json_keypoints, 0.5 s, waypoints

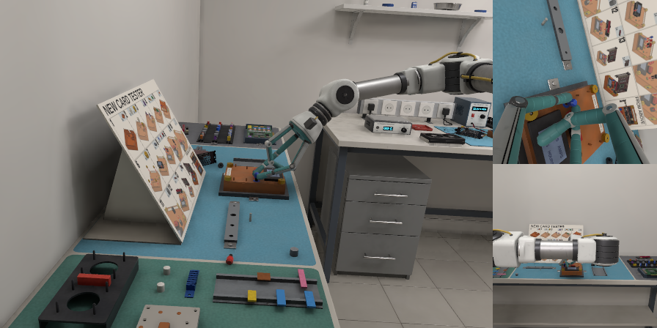R 623 -340 61, 64 34 -69, 73 -56 40, 32, tips 0 -12 199, -36 -21 140, -11 8 201. Base. Camera 486 633 398, 16 -94 -31, -98 -19 6
{"arm": {"points": [546.2, -380.3, 143.5, 604.3, -325.1, 50.5, 641.7, -354.1, 71.0], "thumb": [0.0, -11.6, 199.4], "index": [-35.9, -20.7, 140.1], "middle": [-10.6, 8.3, 200.7]}, "base": [0.0, 0.0, 0.000]}

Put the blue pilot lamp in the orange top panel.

{"arm": {"points": [546.2, -380.4, 139.6, 609.7, -329.5, 49.6, 636.3, -350.0, 64.1], "thumb": [0.0, -8.9, 198.8], "index": [-35.9, -20.6, 140.0], "middle": [-7.9, 5.1, 199.7]}}
